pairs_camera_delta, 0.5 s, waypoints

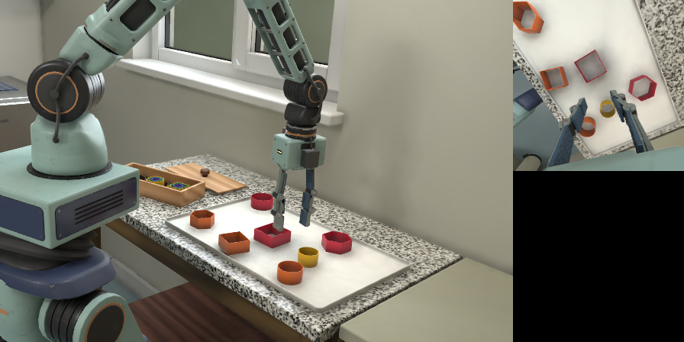R 77 101 1227, -7 95 31, 86 -9 49, 55. Base. Camera 557, 6 -95 -31

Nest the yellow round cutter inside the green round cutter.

position x=+36 y=+36 z=-31 rotation rx=-0.5 ry=+4.8 rz=+1.4 | base forward=+0 left=+0 turn_left=+0.0
